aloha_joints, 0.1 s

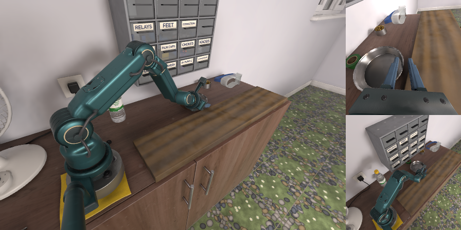R joints -8 53 99 -18 -31 -156, 507 72 48, 81 28 -52, 20 -96 -21, 26. Camera 49 -328 421, 45 66 -60, 83 -56 0
[-0.143, 0.927, 1.726, -0.314, -0.549, -2.725, 0.32]

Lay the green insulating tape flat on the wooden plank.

[-0.144, 0.941, 1.716, -0.309, -0.552, -2.729, 0.32]
